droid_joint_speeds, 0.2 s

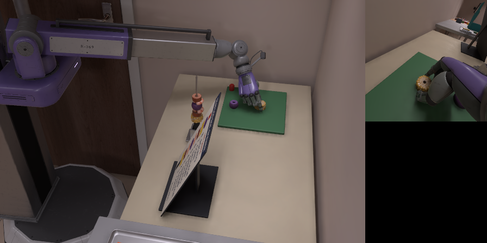R joints -18 80 297 -44 -73 123, 881 130 31, 41 3 -91, 7 -100 0, 21, tips 15 19 122, 15 76 123, 6 36 87, -9 31 78, -19 32 70. Torso joints 628. Base. Camera 804 -1246 1030, -13 77 -63, 99 15 -3

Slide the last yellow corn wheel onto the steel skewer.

[0.00, 0.00, 0.000, 0.00, 0.00, 0.00, 0.94, 0.001, 0.053, -0.009, 0.005, -0.049, -0.004, 0.000, -0.010, -0.021, 0.002, -0.005, -0.016, 0.004, -0.005, -0.019, 0.000, 0.000, 0.000, 0.00]
